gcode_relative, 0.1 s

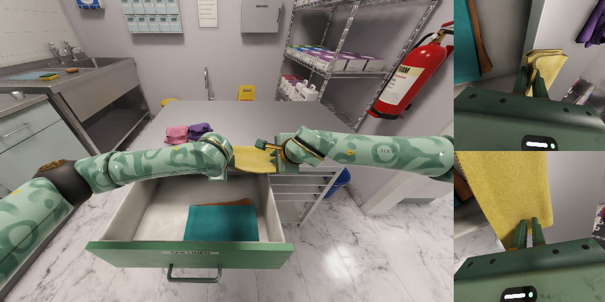R 612 -163 868, 65 5 -76, 76 0 65, 11. L 589 15 857, 63 -8 -77, 77 -1 64, 12. Base. Head 0 40. Camera 225 0 1222, 77 0 -64, 0 -100 0

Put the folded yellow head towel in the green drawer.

T1 G91 G1 X0.0 Y0.0 Z0.0 A0.0 B0.0 C0.0 S11.9
T2 G91 G1 X0.0 Y0.0 Z0.0 A0.0 B0.0 C0.0 S10.5
